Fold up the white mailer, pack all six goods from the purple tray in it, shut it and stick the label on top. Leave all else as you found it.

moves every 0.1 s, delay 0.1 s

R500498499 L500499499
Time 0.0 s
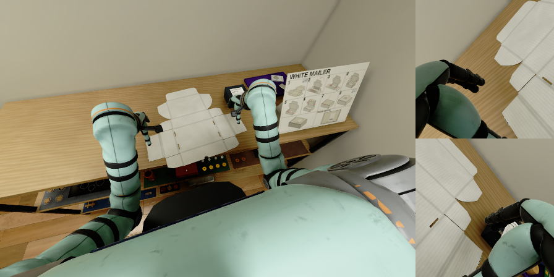C560 R531613353500600500470500595080t513490603i518589604m503590605e563618283 L448602322500600500530500405081t513510603i518411604m503411605e441615255 E483558

R496504505501493499500e515496506 L501506507500507502500e471497503
R490512514503481496500 L502517519500518504500e435488506
R487517521503474495500 L501524526500524505500e432481507
R486518523503472495500 L499526528500525505500e449480507
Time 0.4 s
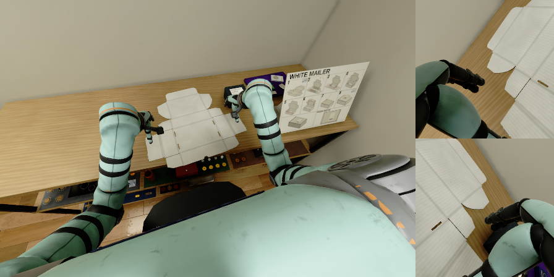C560 R528617358504600502453500588080t513490603i518589604m503590605e568616286 L449608328495600500513500401081t513510603i518411604m503411605e428613257 E483558

R487518522504472495500 L500526528500526505500
R488518521504472496500 L502526527500526505500
R488518521504472496500 L502525527500526505500
R488517521504472496500 L501525528501526505500
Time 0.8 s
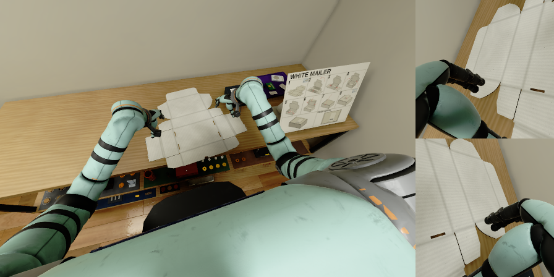C560 R522626368509599510420502561080t513490603i518589604m503590605e574611294 L450620340486599502474498403081t513510603i518411604m503410605e412605260 E483558

R487517522504472496500 L501526528501526505500
R487518522505472495500e487487522 L501526528500526505500
R487518522505473495500e483486523 L501526528500526506500
R487517521504473495500e481483525 L501526527501526506500
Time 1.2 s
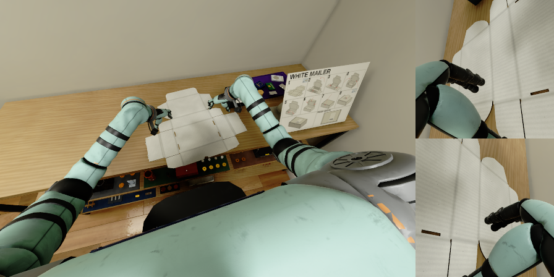C560 R517635378510597520403506522080t513490603i518589604m503590605e571606304 L450632353479597507439493421081t513510603i518411604m503410605e410599267 E483558

R491512515503480497500 L501518519501519504500
R496504505502491499500 L500506508
hold
hold
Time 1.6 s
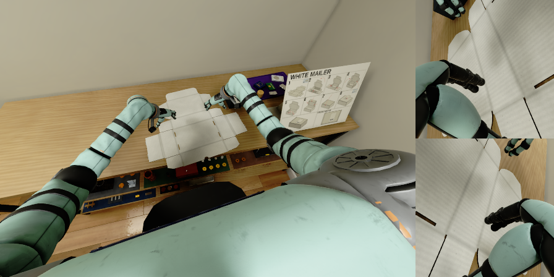C560 R514640383509596525400509499080t513490603i518589604m503590605e566601310 L450639360476596513424490436081t513510603i518411604m503410605e413594274 E483558

hold
hold
R499498500
hold
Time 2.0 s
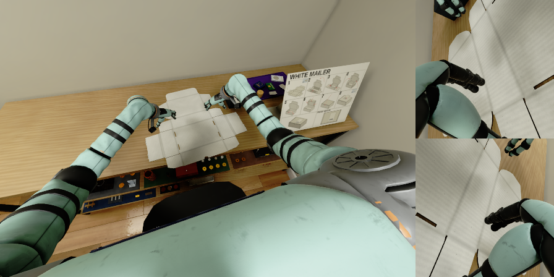C560 R514639384509596526400509499080t513490603i518589604m503590605e566601311 L450639360476596513424490436081t513510603i518411604m503410605e413594274 E483558

hold
hold
R500497498
R500497499e500501503 L500497499500501500500e500502501
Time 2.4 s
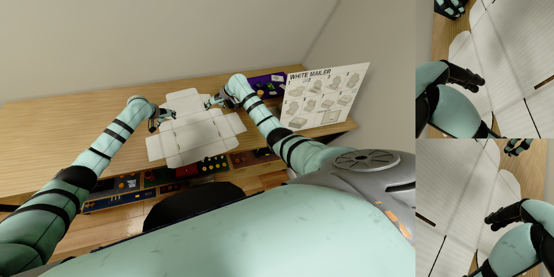C560 R513639384509596526400509499080t513490603i518589604m503590605e566601311 L450639360476596513424490436081t513510603i518411604m503410605e413594274 E483558

R500497499e500505504 Le498506502
Re501510505 Le496509503
Re502512506 Le495512504
Re502514507 Le494513504
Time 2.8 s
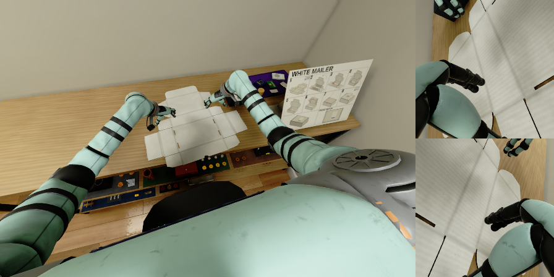C560 R514635383509596526400510499080t513490603i518589604m503590605e567600311 L450635359477596513424490436081t513510603i518411604m503410605e412593274 E483558

Re503515507 Le493514505
Re503515508 Le494514506
R500498499e502513508 Le494513506
Re501511508 L500498499e495511505
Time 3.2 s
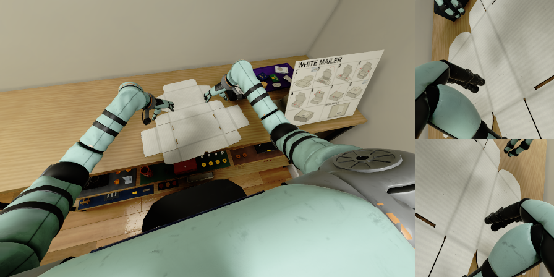C561 R515626380509596526400510499080t513490603i518589604m503590605e569598311 L451626357476596513424490436081t513510603i518411604m503410605e410590273 E483558

R500498499e501508506 L500499499e497509504
R500499499e500505505 Le498506503
Re499502503
hold
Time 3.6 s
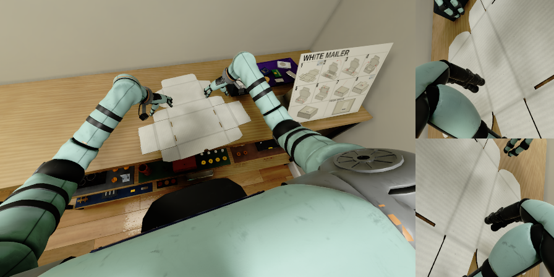C562 R515621379509596526400510499080t513490603i518589604m503590605e571597311 L452621355476596513424490436081t513510603i518411604m503410605e409590273 E483558

hold
hold
hold
R499513500 L499513500
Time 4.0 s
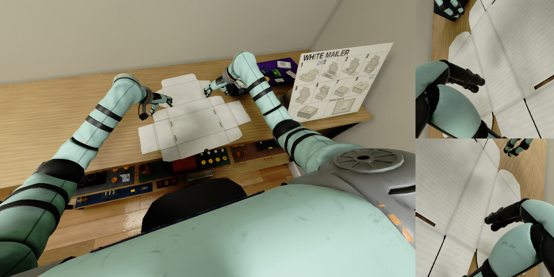C562 R515621379509596526400509499080t513490603i518589604m503590605e571597312 L452621355476596513424490436081t513510603i518411604m503410605e409590273 E483558

R498526501 L498525500500499500500
R498526500499500499500 L498526500
R499521499 L499521500
R500516499 L500516499
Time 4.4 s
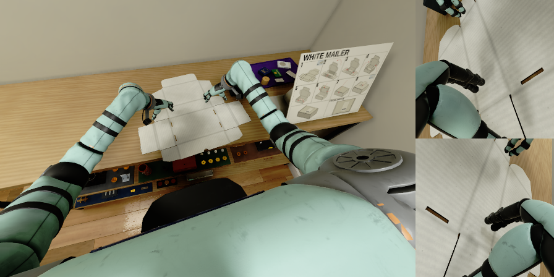C562 R515631379510596524401510499080t513490603i518589604m503590605e569599310 L451631356476596513424490436081t513510603i518411604m503410605e411593272 E483558

R500512499 L500512498
R500506499 L500506498
L500502499
L500502500500500500500
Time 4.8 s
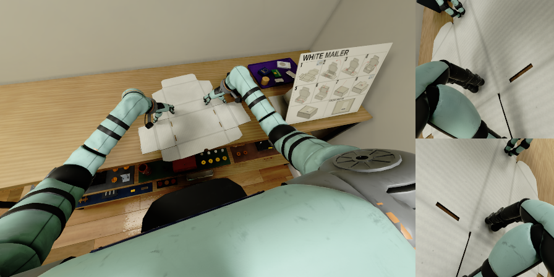C562 R515635380509596525400510499080t513490603i517589604m503590605e568601309 L451635356477596513424491436081t513510603i517411604m503410605e412594271 E483558

hold
Ri501500500
R497502499 L497501500i501500500
R487501499500500499500m501500500 L487501501
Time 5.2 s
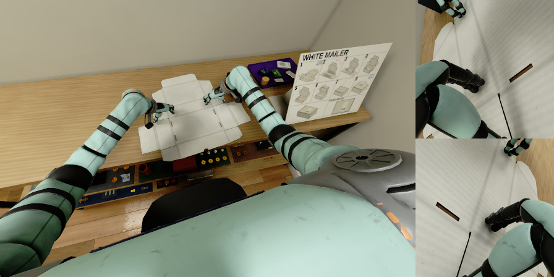C562 R514635380509596525400509499080t513490603i517589604m503589605e568601310 L451636356477596514424492436081t513510603i517411604m503410605e412595271 E483558

R476502499500501499500i502501500 L475501501499501501500m501500500
R470502499 L468501501
R468501498500501498500i502502499 L467501501499501500500i500503501
R469501498500501498500i503503499 L467501501499502500500m500503501
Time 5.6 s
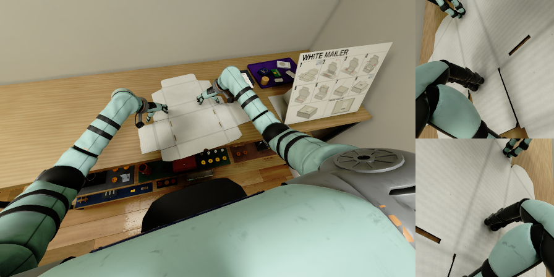C562 R504635380509597525400509500080t513490603i517588605m504589605e562600311 L441636357477596514423491437081t513510603i518409603m504408604e408593270 E483558

R470501498500502499500 L467501502
R470502498e475497502 L468501502i500504501
R470501498i502504499 L468501501499501501500m499504501
R470501498500501499500i502504499 L468500501i500505502m499502501
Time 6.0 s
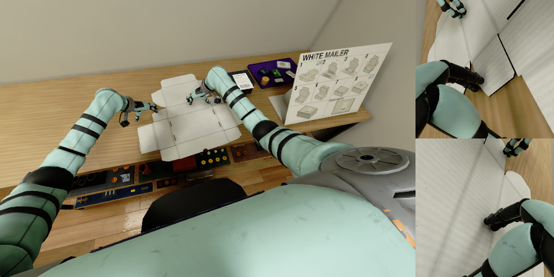C562 R491635379509597524400509502080t513490603i518588605m504589605e553599312 L428636358479597515422492438081t513510603i518409603m504410605e403591269 E483558

R472501499501502498500 L470500501500501502500m499500500
R482501498e490494505 L482499501i500502501m500499500
R494501498500500499500m500502500
hold
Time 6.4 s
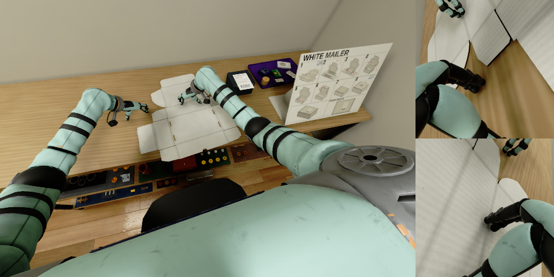C562 R483635379510596525401510504080t513490603i518589604m504589605e547596314 L418636358478596515421491440081t513510603i518412605m503411606e401589268 E483558

Ri501503499 L500499500
Rm500502500 Li499500500
R502500498 L500498498
R509492495 L501497493
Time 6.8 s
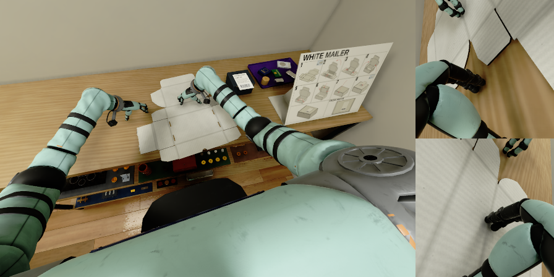C562 R482635379510596525400509504080t513490603i518590604m503590605e547596314 L418636358477596515421491440081t513511603i518412605m503411606e400588268 E483558

R520485490499500499500i501500500 L503495487500499500500
R537487481498499499500i499498500m500499500 L505495482500498500500i501499500
R551493474497499500500i499498501 L506496479500498500500
R557496472497499500500 L506497479
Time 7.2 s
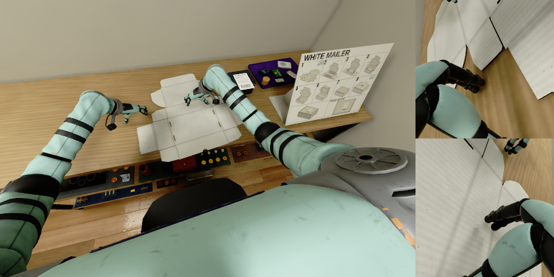C562 R495631372511597523401510503080t513490603i519590604m504590605e556600310 L419635352477596514422491438081t513511603i518412604m503411606e398590262 E483558

R558497472496499499500 L505498481499499500500
R557497473496499499500 L505499483499498499500
R557497473496499500500e544503475 L504500484500498499500
R557497472496498500500e543500472 L503502488
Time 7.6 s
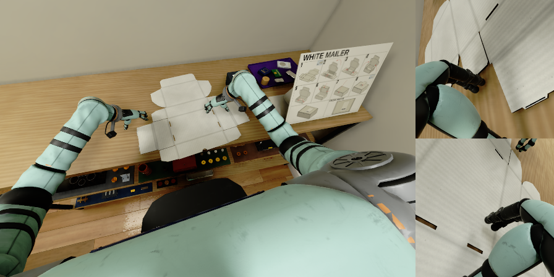C562 R519630361510598520401510501080t513490603i518590604m503590605e578605301 L421634344477596514424491436081t513511603i518412604m503411606e394592256 E483558

R557497471496498499500e543495472 L501505493
R557498472496499499500e542492471
R555498473496499499500e539490469
R546501477 L500500499
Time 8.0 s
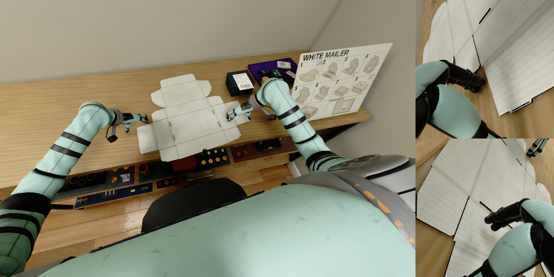C562 R544630349510598515401510499080t513490603i518589604m503590605e597604287 L422636342477596514424491436081t513511603i518411604m503411606e393593253 E483558

R534506483498499500500
R519513490498499500500
R506516496 Lm500499499
R500510498
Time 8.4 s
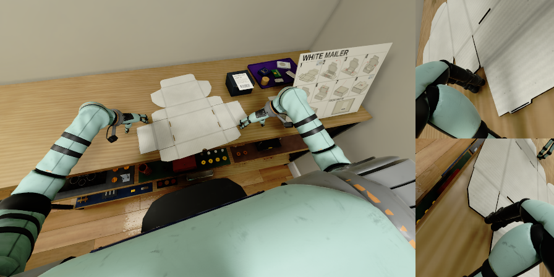C562 R556634343510599513401510497080t513490603i518589604m503590605e605602277 L421636342477596514424491436081t513511603i518411604m503411606e393593253 E483558

R499502499 Li500499499
hold
hold
R491499499500501499500 L491499500i500498499
R481499499e490507505 L482499501
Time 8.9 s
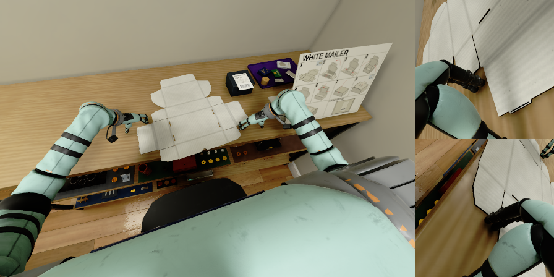C562 R556636343510599513401510497080t513490603i518589604m503590605e604603276 L422636342477596514424491436081t513511603i517412605m503410605e393593253 E483558

R476499498 L479499501500501501500i501497499
R476499498500501500500m500502501 L479500501
R476500498 L479500500500501500500i501497499
R477500498500501500500m500503501 L479499500
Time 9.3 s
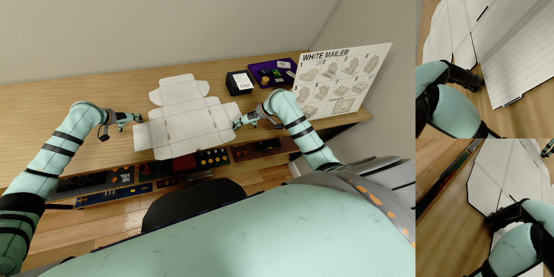C562 R547636342510599512401511499080t513490603i518589604m503588605e600605278 L413636343477596514423491437081t513511603i518410604m503410605e391591253 E483558

R477500498m500505500 L479499501
R476500498500501499500e485507506 L480499501500501500500i500501500
R476500498m500506499 L480499501
R477500498500501500500 L479499501500501501500
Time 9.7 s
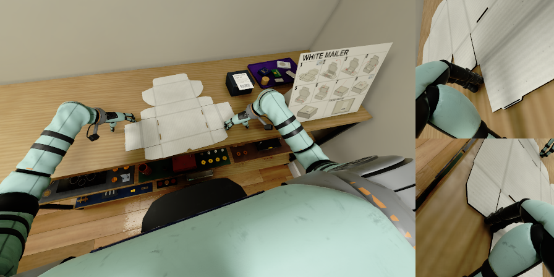C562 R537636342510599512401510500080t513489603i518588604m503588606e595607281 L404636343478596514422491438081t513511603i518409603m503410605e389589253 E483558

R477500498500501500500 L479499500i499500500
R477500498m501504499 L479499500i500499500
R477500498500501499500 L480500501500501500500
R478500498e483506505 L482500501
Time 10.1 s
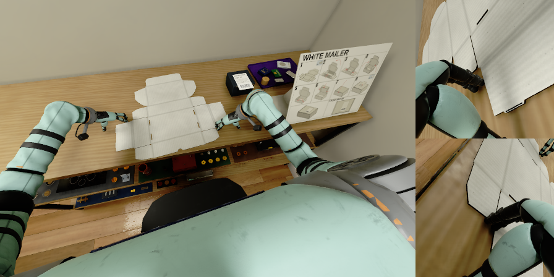C562 R527636341510599512401510501080t513489603i518589604m503591605e590609284 L395636344478596515422491439081t513511603i517411604m503410605e388587253 E483558

R486500499 L489499500
R495500499500500500500m500502500 Lm500501501
Ri499502499
Rm500501500 L500499499i500502501
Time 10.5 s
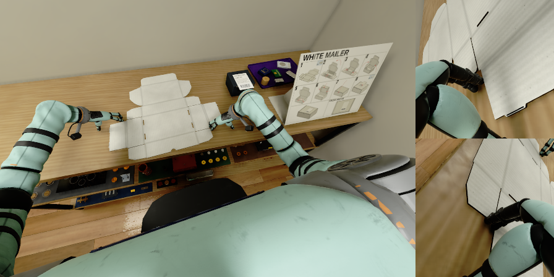C562 R521636341511599512401511502080t513489603i518589604m504591605e586611286 L390636344478596515421492439081t513511603i518409604m503410605e388586254 E483558

hold
R498498501i500501500 L500499500i501502501m501501500
R492491507 L500496503i501502501
R483485516502500500500m499499501 L501493505
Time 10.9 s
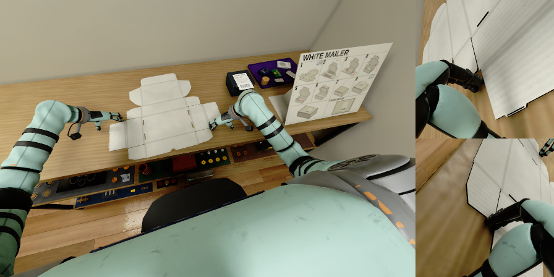C562 R521636341511599512401511502080t513489603i517588605m504591605e585611286 L390636344478596515421491439081t513511603i518410604m503410605e388586254 E483558

R471487528503501500500i501501500 L501493507i500501500
R461492537504501500500m500498500e460494532 L501493508500501500500i499500500
R456495541505500500500e454491531 L501492508i499499500
R455496541505500500500e454486530 L501493507
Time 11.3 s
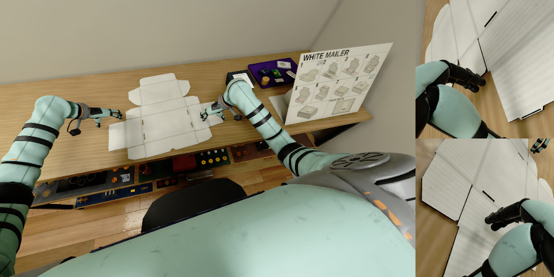C562 R509631353511598515401511503080t513490603i518589604m503590606e574608298 L390634347478596515421491440081t513511603i518412605m504411605e389585257 E483558

R456495541505500501500e455482528
R458496539505500501500 L502497500
R465500531505501501500
R475504522505501501500
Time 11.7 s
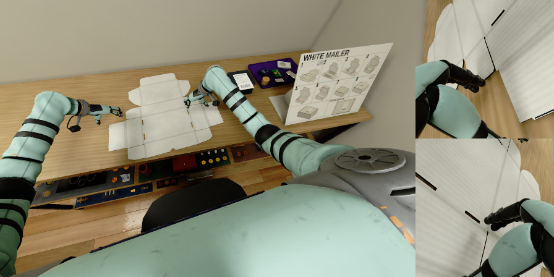C562 R489630371511597521401511503080t513490603i518589604m504590605e554600311 L391632349478596515420491440081t513511603i517413605m504411605e390584259 E483558

R488503512 L501498498
hold
R501498499
hold
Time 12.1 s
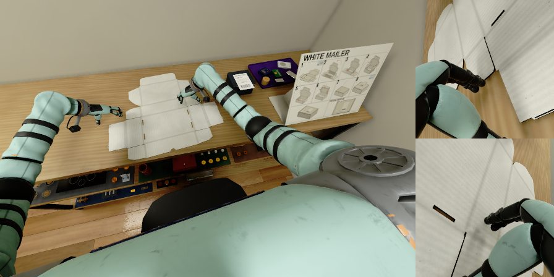C562 R482632378511596524401510505080t513490603i518589604m504590605e548596314 L391632349478596515420491440081t513511603i517413605m504411605e390584259 E483558

R501499499500500500500
hold
L501497499
hold
hold
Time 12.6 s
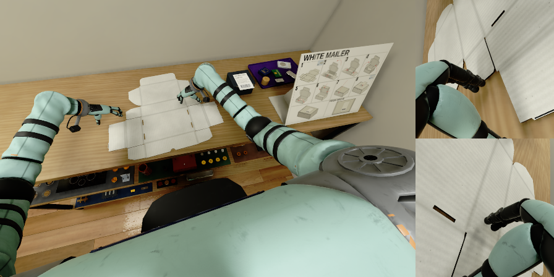C562 R482632378511596524401510505080t513490603i518589604m504590605e548596314 L391632349478596515420491440081t513511603i517413605m504411605e390584259 E483558

R501500500 L501499499
R499509501500499500500 L500507499499499501500
R498517502 L499514500
R499512501 L502509501
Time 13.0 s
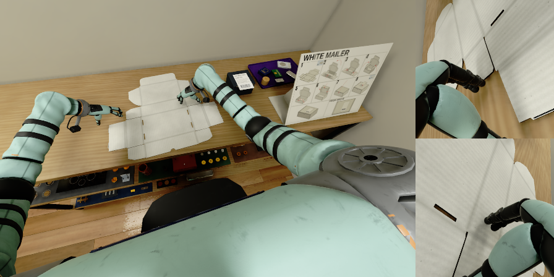C562 R482634378511596524401510504080t513490603i518589604m504590605e547596314 L390634349477596514421490440081t513511603i517413605m504411605e390584259 E483558

L506502501
L507500503i501498499
R500507501500500498500 L506500503i501497499
Rm501501501 L504497502
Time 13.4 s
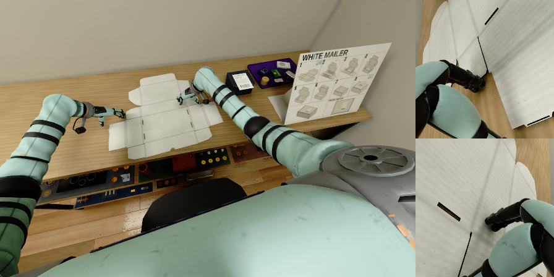C562 R481636379508597525400508504080t513490603i517589604m503589605e546596315 L392636351477596514421490439081t513511603i517413605m504411605e391585262 E483558

L503492502500501498500
L503487503502503494500i502494498
Ri502502499 L504483504503504491500
Rm500503500 L505484504504504488500i502491497
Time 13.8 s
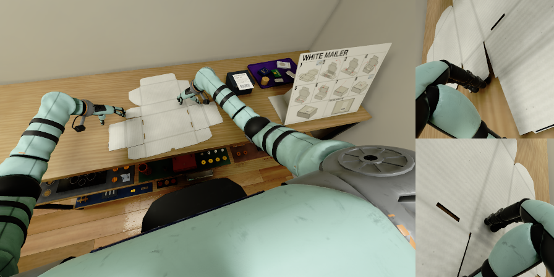C562 R481636380507596525400507503080t513490603i517588605m503588605e546596315 L393633351481597516420494441081t513511603i517416606m504411605e391584262 E483558

Ri502503499 L508485505505505486500
Ri502504499m500504500 L513486507504505487500i502489496
Rm500505500 L519486508503505489500i502489496
Ri502504499 L523487510503504492500
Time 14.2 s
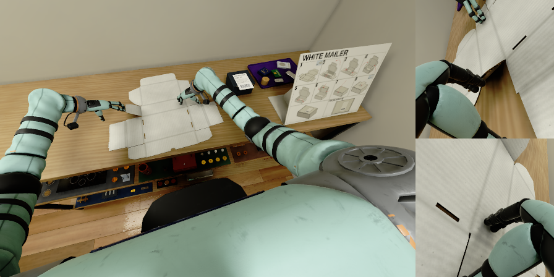C562 R481636380507596525400507503080t513489603i517588605m503588605e546596315 L397627354501597522417513446081t513511603i518411604m504411605e392584264 E483558

Rm500504500 L526490511502504495500
Ri502503499m500504500 L528497511500503499500i500499499
L530505511499502504500
Rm500505500 L530510510498501510500i500501501
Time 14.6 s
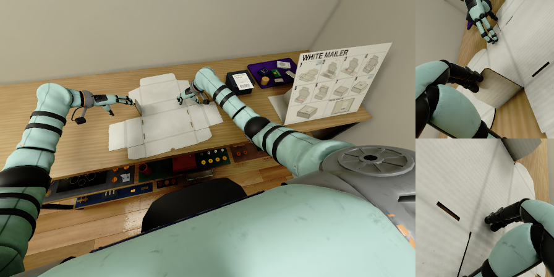C562 R481636380507596525400507503080t513489603i518589604m504589605e546596314 L408624358509597524415520452081t513511603i519406602m504411605e396584268 E483558

L528513509496500513500i499501501
Ri501501500 L521516507496500512500i499503501
R501505500 L514517505497501510500i499503501
R502497500i500499500m500506500 L509518504i500503501
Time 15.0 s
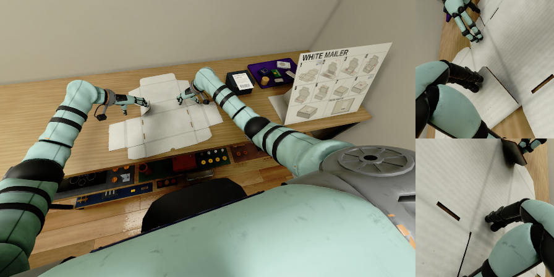C562 R481636380507596526400507503080t513489603i519591603m504589605e546596314 L419630361493598519412504452081t513510603i518407603m504411605e401585272 E483558

R505489501 L506518502500501502500i500502501
R516486505m500502500 L504510500i500502501m499500500
R528490508i499499501m500497500 L502508498499500501500
R537495512m500496500 L502507499i501502501m500499501
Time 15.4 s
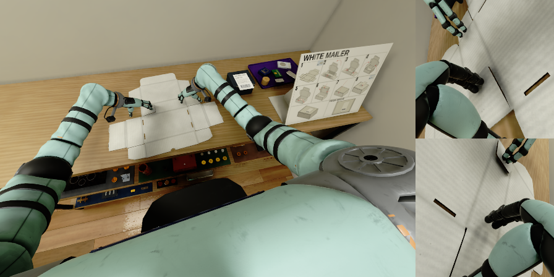C562 R485632380510596525400509504080t513490603i519590604m504594605e549596315 L423635363490598520412501453081t513510603i517410604m503411605e404586273 E483558

R543499514m500496500 Lm501498501
R544501514 Li503502501
R541500513 Lm502497500
R525500508 Lm502496500
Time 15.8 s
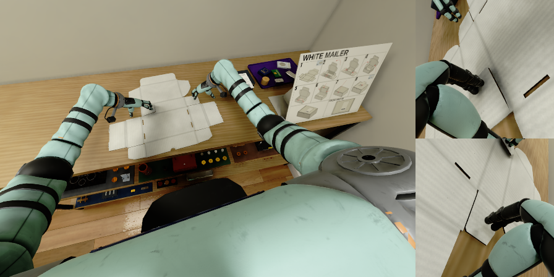C562 R502632386510596525401509504080t513490603i518589604m504590605e559595316 L422635363491598520412502453081t513511603i516411604m502413605e404586274 E483558

R508500503 Li504501500m502495500
hold
R500499500 Li504501500m503494500
hold
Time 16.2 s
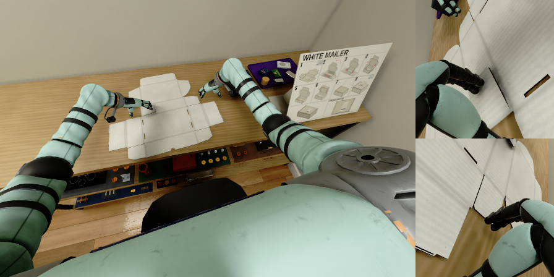C562 R508632388510596525401510504080t513490603i518589604m504590605e562595316 L422635363491598520412502453081t513511603i517411604m503412605e404586274 E483558

Lm502494500
R501499501 Li504503501
R502500501 Li503505501m502493499
Li503506502
Li503509503m502492499
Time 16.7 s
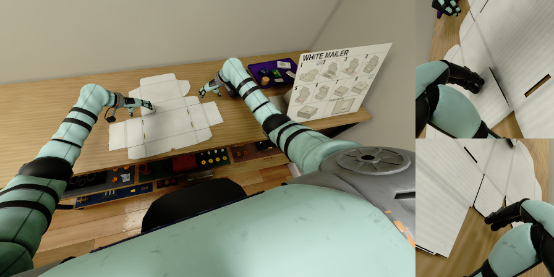C562 R509632388510596525401510504080t513490603i518589604m504590605e562595316 L422635363491598520412502452081t513511603i517411603m503413605e404586273 E483558

Li503511503
R500499500
R500504500
R500512500 Li504511503m499503500
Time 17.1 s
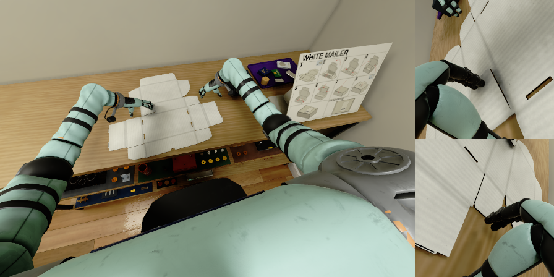C562 R508632388510596525401510504080t513490603i518589604m504590605e562595316 L423635363492598520412502452081t513511603i517413604m505405605e404586273 E483558

R499513499 Li504512503m498505501
R496506498 Li504513503
R494501498
R493501498
